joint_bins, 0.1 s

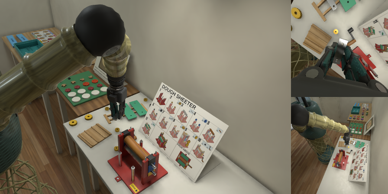R joints 129 18 41 117 -64 -47 30, 622 -19 176, 0 1 -100, 67 -74 0, 23. Torso joints 717. Base. Camera 341 -882 913, 36 73 -58, 91 -42 3

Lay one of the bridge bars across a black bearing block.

136 134 121 132 132 129 145 23 128 128 128 128
